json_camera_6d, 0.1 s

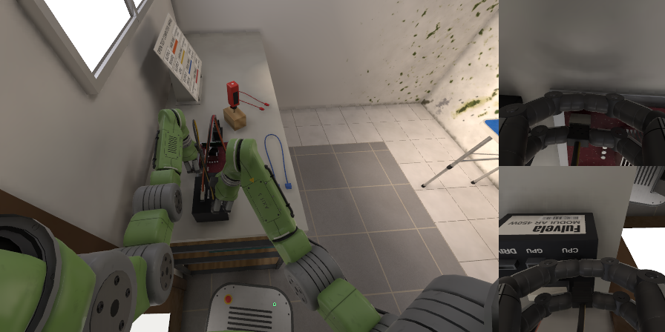R -102 118 672, -34 57 75, 9 81 -58, 0, tips 18 -7 129, 18 3 129, -18 16 129, -18 -16 129. L -215 9 870, 18 64 75, -6 -75 65, 0, tips 18 6 129, 18 -3 129, -18 -18 129, -18 14 126. Base. Camera 1589, 0 -58 -81
{"right": {"position": [-0.102, 0.118, 0.672], "rotation": [0.935, 0.134, 0.329, 0.087, 0.811, -0.579], "gripper": 0.000, "thumb": [0.018, -0.007, 0.129], "index": [0.018, 0.003, 0.129], "middle": [-0.018, 0.016, 0.129], "ring": [-0.018, -0.016, 0.129]}, "left": {"position": [-0.215, 0.009, 0.870], "rotation": [-0.982, 0.161, 0.099, -0.057, -0.754, 0.654], "gripper": 0.000, "thumb": [0.018, 0.006, 0.129], "index": [0.018, -0.003, 0.129], "middle": [-0.018, -0.018, 0.129], "ring": [-0.018, 0.014, 0.126]}, "base": [0.000, 0.000, 0.000]}

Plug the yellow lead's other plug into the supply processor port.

{"right": {"position": [-0.101, 0.116, 0.689], "rotation": [0.929, 0.141, 0.343, 0.087, 0.816, -0.572], "gripper": 0.000, "thumb": [0.018, 0.010, 0.116], "index": [0.018, -0.023, 0.107], "middle": [-0.018, -0.011, 0.110], "ring": [-0.018, 0.011, 0.110]}, "left": {"position": [-0.215, 0.019, 0.878], "rotation": [-0.984, 0.156, 0.088, -0.059, -0.746, 0.664], "gripper": 0.000, "thumb": [0.018, -0.011, 0.116], "index": [0.018, 0.023, 0.106], "middle": [-0.018, 0.012, 0.110], "ring": [-0.018, -0.011, 0.111]}, "base": [0.000, 0.000, 0.000]}
